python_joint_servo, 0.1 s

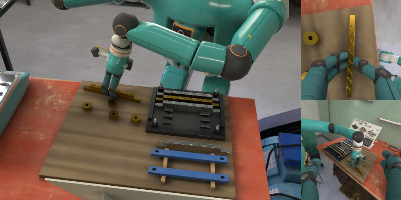R joints 21 67 95 143 -45 86 -88, 248 -266 317, 63 71 -32, 78 -58 23, 126, tips 0 -75 146, 12 74 147, -12 74 147. L joints 113 21 -63 89 -98 89 -86, 445 -153 36, 1 -21 -98, -100 -6 0, 6, tips 0 11 145, 12 -12 146, -12 -12 146. Torso joints 345. Base. Camera 1238 272 725, -73 -27 -63, -38 93 3
right.servo_j([0.369, 1.166, 1.661, 2.498, -0.779, 1.493, -1.531])
right.gripper.move(0.126)
right.move_thumb(0.000, -0.075, 0.146)
right.move_index(0.012, 0.074, 0.147)
right.move_middle(-0.012, 0.074, 0.147)
left.servo_j([1.973, 0.365, -1.104, 1.546, -1.706, 1.556, -1.502])
left.gripper.move(0.006)
left.move_thumb(0.000, 0.011, 0.145)
left.move_index(0.012, -0.012, 0.146)
left.move_middle(-0.012, -0.012, 0.146)
torso.move(0.345)
base.move(0.000, 0.000, 0.000)

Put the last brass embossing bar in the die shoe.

right.servo_j([0.369, 1.166, 1.662, 2.498, -0.779, 1.493, -1.530])
left.servo_j([1.975, 0.368, -1.101, 1.550, -1.703, 1.559, -1.500])
left.gripper.move(0.000)
left.move_thumb(0.000, -0.013, 0.131)
left.move_index(0.012, 0.009, 0.137)
left.move_middle(-0.012, 0.009, 0.137)
